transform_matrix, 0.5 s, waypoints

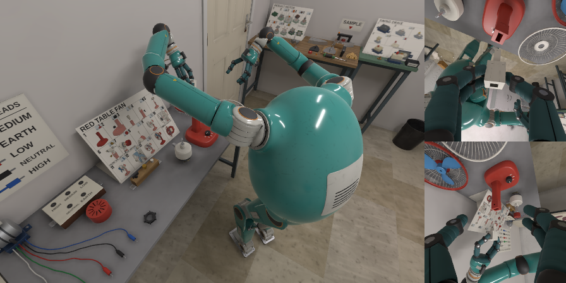R 470 -18 310, 2 68 -73, -100 0 -4, 90, tips 0 -54 145, 12 53 147, -12 53 147. L 494 215 321, -45 -32 -83, 73 -67 -13, 24, tips 0 20 145, 12 -20 146, -12 -21 147. Base. Camera -294 557 796, 60 -36 -71, -49 -87 2
right matrix: 0.027 -0.999 0.024 0.470 -0.735 -0.004 0.678 -0.018 -0.677 -0.036 -0.735 0.310; gripper: 0.090; thumb: 0.000 -0.054 0.145; index: 0.012 0.053 0.147; middle: -0.012 0.053 0.147
left matrix: 0.513 0.733 -0.447 0.494 0.671 -0.667 -0.325 0.215 -0.536 -0.133 -0.834 0.321; gripper: 0.024; thumb: 0.000 0.020 0.145; index: 0.012 -0.020 0.146; middle: -0.012 -0.021 0.147
base: 0.000 0.000 0.000

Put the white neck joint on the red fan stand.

right matrix: 0.028 -0.999 0.025 0.470 -0.735 -0.004 0.678 -0.018 -0.677 -0.037 -0.735 0.310; index: 0.012 0.052 0.147; middle: -0.012 0.052 0.147
left matrix: 0.692 0.510 -0.511 0.484 0.458 -0.857 -0.236 0.207 -0.559 -0.071 -0.826 0.290; gripper: 0.009; thumb: 0.000 0.004 0.139; index: 0.012 -0.007 0.142; middle: -0.012 -0.009 0.143
